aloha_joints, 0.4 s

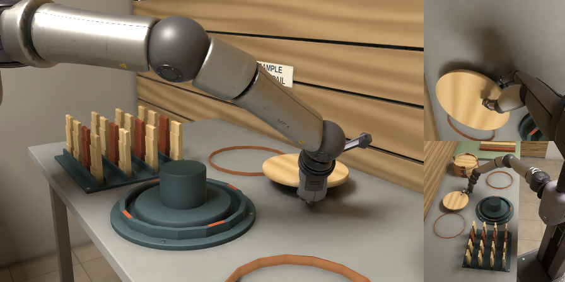R joints 94 83 42 56 -8 -47 83, 450 -549 36, 88 43 -21, -19 -9 -98, 16, tips 13 25 105, 20 53 106, 5 54 105, -9 34 56. Torso joints 779. Base. Camera -395 -772 380, 84 46 -29, 48 -88 0
[1.637, 1.448, 0.730, 0.975, -0.145, -0.820, 1.442, 0.20, 0.013, 0.025, 0.105, 0.020, 0.053, 0.106, 0.005, 0.054, 0.105, -0.009, 0.034, 0.056, 0.779, 0.000, 0.000, 0.000]

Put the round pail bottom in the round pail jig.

[1.626, 1.438, 0.729, 0.971, -0.130, -0.816, 1.436, 0.07, 0.013, 0.030, 0.104, 0.020, 0.051, 0.106, 0.005, 0.048, 0.105, -0.008, 0.034, 0.056, 0.779, 0.000, 0.000, 0.000]
